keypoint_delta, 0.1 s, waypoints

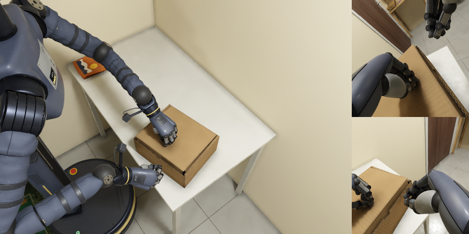R -74 968 466, 29 71 64, 91 0 -42, 0, tips 15 43 124, 21 53 126, 4 50 125, -13 51 122, -27 53 109. L -45 993 589, 10 99 -10, -71 14 69, 0, tips 14 -44 123, 22 -54 125, 4 -50 125, -12 -51 121, -28 -53 110. Base. Camera 1933, 0 81 59, 100 0 0

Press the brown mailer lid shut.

R500500500500500500500500500t501503499i500499500m500499499r500501500l500500500 L499512499t500493498i499505499m500502499r500501500l500500500 B500500500
